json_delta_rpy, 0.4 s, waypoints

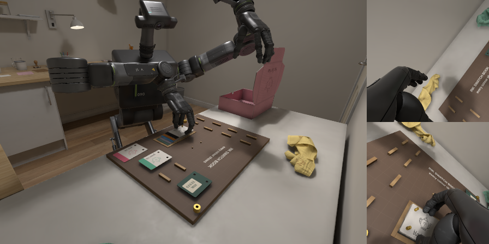R 445 27 797, 2 -2 -100, 94 33 1, 43, tips 14 17 124, 24 74 125, 7 76 125, -10 42 56, -22 42 51. L 542 210 1067, 0 0 -100, -100 0 0, 96, tips 15 12 123, 21 -106 124, 4 -106 125, -13 -107 122, -28 -104 102. Camera 1016 -289 1121, -79 44 -42, 47 88 4

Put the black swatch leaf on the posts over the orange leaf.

{"right": {"position": {"x": 0.3, "y": -0.5, "z": 1.0}, "grip": 0.53, "thumb": {"thumb_x": 1.0, "thumb_y": -3.0, "thumb_z": 0.0}, "index": {"index_x": -0.4, "index_y": 6.2, "index_z": 0.0}, "middle": {"middle_x": -0.4, "middle_y": 3.0, "middle_z": 0.0}, "ring": {"ring_x": 0.1, "ring_y": -1.8, "ring_z": 6.3}, "little": {"little_x": 0.1, "little_y": -1.8, "little_z": 5.2}}, "left": {"position": {"x": 0.2, "y": -0.1, "z": -0.1}}}
